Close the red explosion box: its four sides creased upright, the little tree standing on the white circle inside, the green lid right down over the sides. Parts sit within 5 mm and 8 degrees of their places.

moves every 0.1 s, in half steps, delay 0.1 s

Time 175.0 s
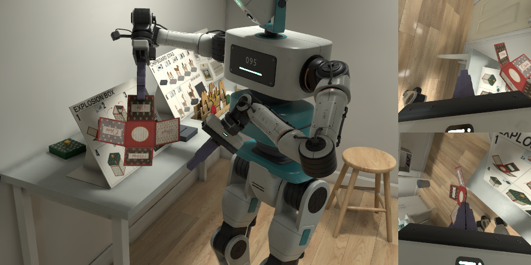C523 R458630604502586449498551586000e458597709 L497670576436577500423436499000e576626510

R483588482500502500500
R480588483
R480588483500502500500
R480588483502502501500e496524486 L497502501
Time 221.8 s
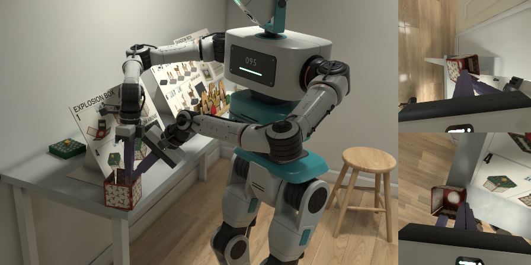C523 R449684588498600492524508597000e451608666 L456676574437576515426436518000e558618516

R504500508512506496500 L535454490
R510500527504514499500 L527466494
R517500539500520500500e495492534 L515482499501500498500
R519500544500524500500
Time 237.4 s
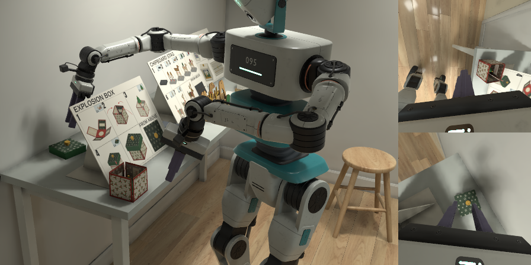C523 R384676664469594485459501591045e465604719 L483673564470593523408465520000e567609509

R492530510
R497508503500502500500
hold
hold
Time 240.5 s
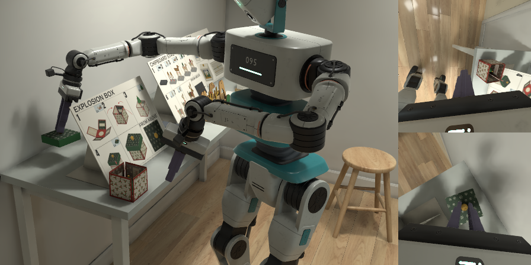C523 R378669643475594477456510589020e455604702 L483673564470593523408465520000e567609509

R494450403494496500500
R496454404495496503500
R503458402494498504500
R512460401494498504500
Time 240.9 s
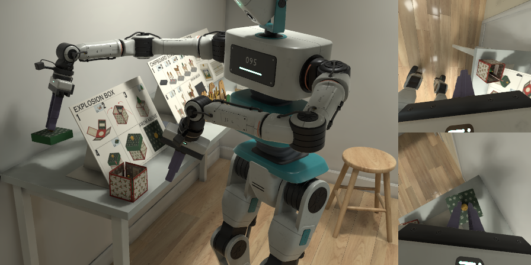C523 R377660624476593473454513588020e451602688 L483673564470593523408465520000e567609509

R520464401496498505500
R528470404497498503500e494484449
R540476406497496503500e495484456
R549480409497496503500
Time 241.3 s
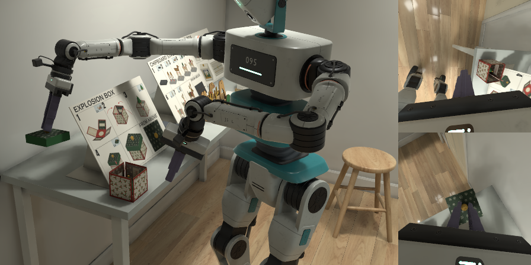C523 R382652603473592470452514587020e450598677 L483673564470593523408465520000e567609509

R562488415499496504500
R571494425
R582500437503496499500
R593504449503494497500
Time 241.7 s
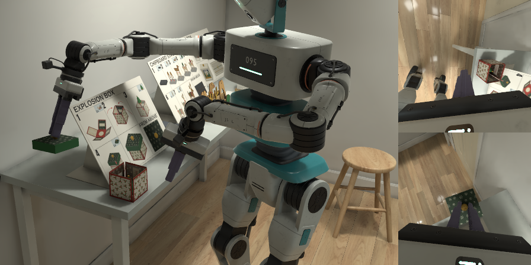C523 R397650585472591469450513585020e450598671 L483673564470593523408465520000e567609509

R600510466506494496500
R602514483509494492500
R603520500511494491500
R605528514512494489500
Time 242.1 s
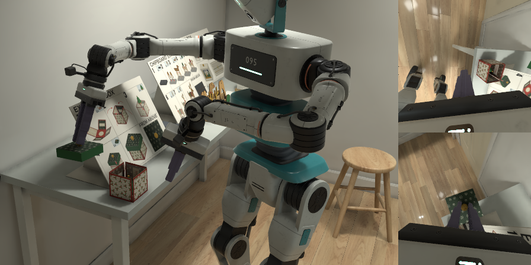C523 R422653579477594474446510584020e450598670 L483673564470593523408465520000e567609509

R599534526514494490500
R589538536513494492500
R572534537513494494500e499502515
R551526530510496495500
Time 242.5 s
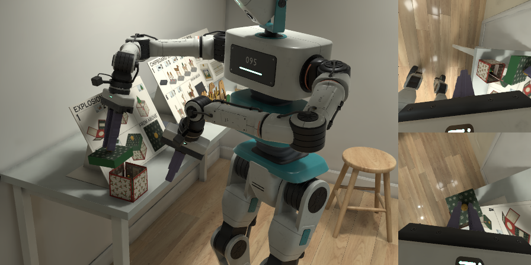C523 R441661585483597482443505582020e450600672 L483673564470593523408465520000e567609509

R527514515
hold
hold
hold
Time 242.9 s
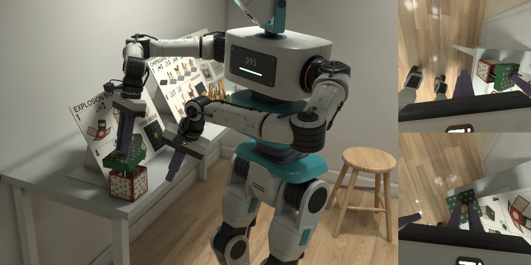C523 R444662587484597484442504582020e450600673 L483673564470593523408465520000e567609509

R502516501
R504534501501500498500
R504534501
R506524502
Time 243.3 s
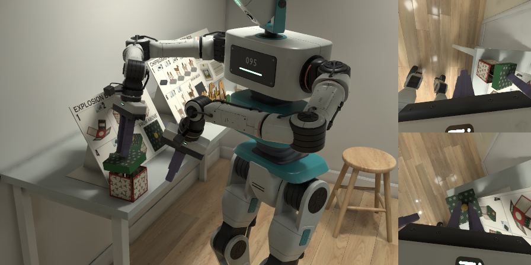C523 R445668587485598484442504582020e450602673 L483673564470593523408465520000e567609509

R509514503
R513506504
R511504504500500506500
R509506503498500512500
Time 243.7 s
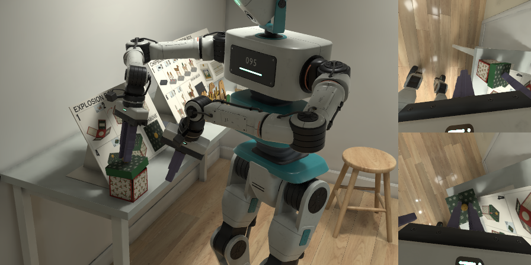C523 R447670588484598484442504582020e450603673 L483673564470593523408465520000e567609509

R509508503495500515500
R508510503493500515500
R502516501496500511500
R496520499498500506500
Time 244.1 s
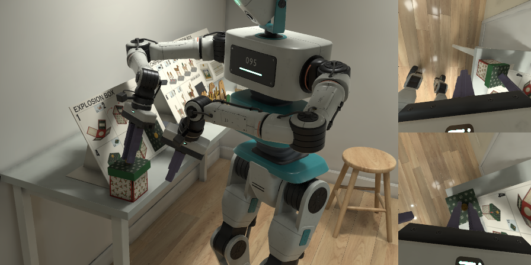C523 R449672589474595481442501582020e450605675 L483673564470593523408465520000e567609509

R497522497
R496520499
R498510499
hold
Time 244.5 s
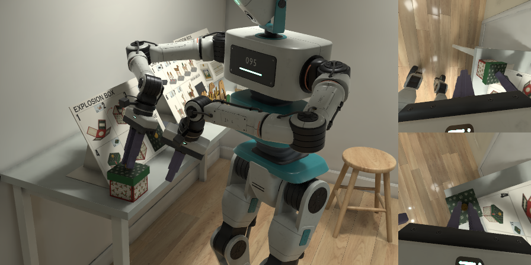C523 R448676588473594480442500582020e450607675 L483673564470593523408465520000e567609509

hold
R500502500500500500518
hold
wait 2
R500500500
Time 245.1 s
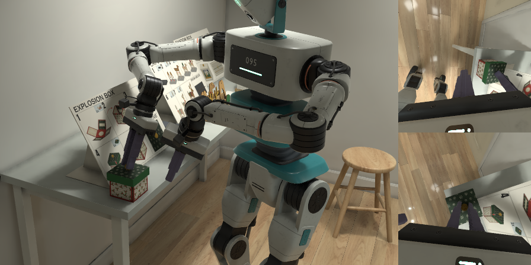C523 R448676588473594480442500582038e450607675 L483673564470593523408465520000e567609509

hold
R502486501
R504466501
R505442504
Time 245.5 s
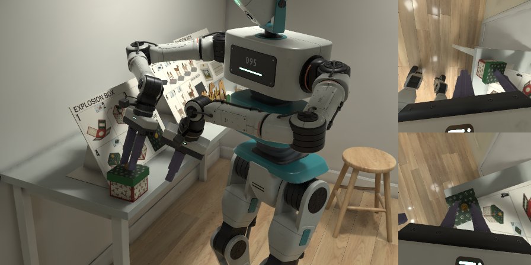C523 R448674588473594480442500582038e450605675 L483673564470593523408465520000e567609509

R506420506
R506418506
R507434504e498464499
R503458503
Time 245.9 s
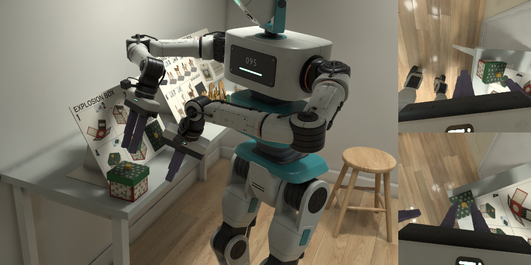C523 R450658590472594480442500582038e450598676 L483673564470593523408465520000e567609509

R502482501
hold
hold
hold
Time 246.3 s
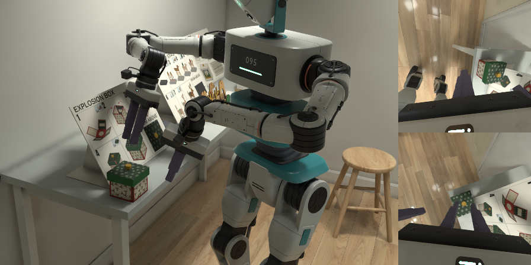C523 R450654590473594480442500582038e450597676 L483673564470593523408465520000e567609509

hold
hold
hold
hold
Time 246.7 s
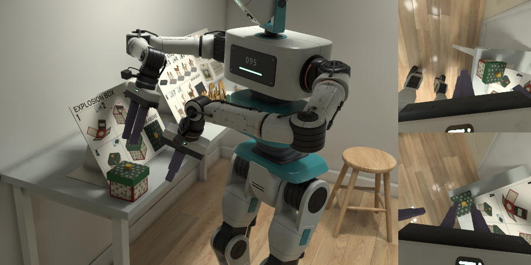C523 R450654590473594480442500582038e450597676 L483673564470593523408465520000e567609509

hold
hold
hold
hold
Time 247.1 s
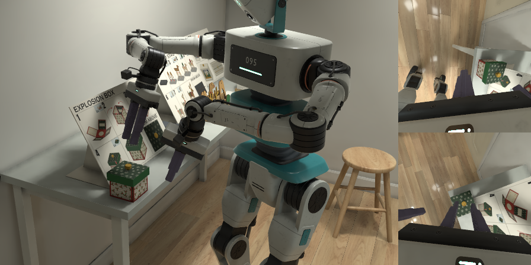C523 R450654590473594480442500582038e450597676 L483673564470593523408465520000e567609509

done
